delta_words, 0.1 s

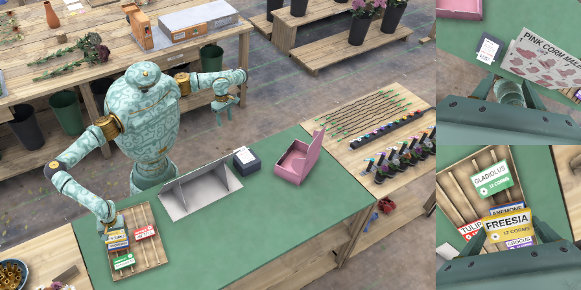R -479 1523 862, -1 100 1, -97 0 -23, 94. L 24 1290 1364, 11 97 -24, -73 -8 -68, 60. Base. Camera 1632, -1 73 68, 100 1 0

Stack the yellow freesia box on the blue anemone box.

R left 1 down 27 near 1 close 3 L right 0 B500500500
